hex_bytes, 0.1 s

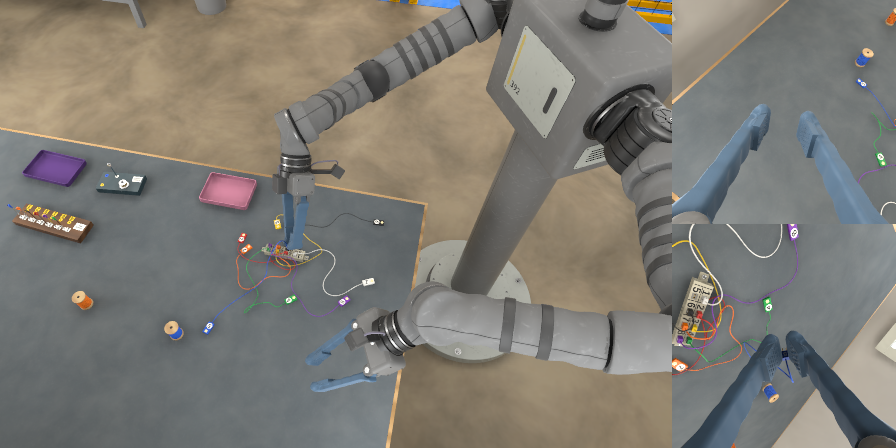R -109 866 519, -8 80 -59, 47 -49 -73, 6. L -45 825 228, -74 65 -17, -22 0 97, 30. Camera 1016, -1 84 55, 100 2 0

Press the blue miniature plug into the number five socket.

8237BF7FB833828723F70800800800800800800C27
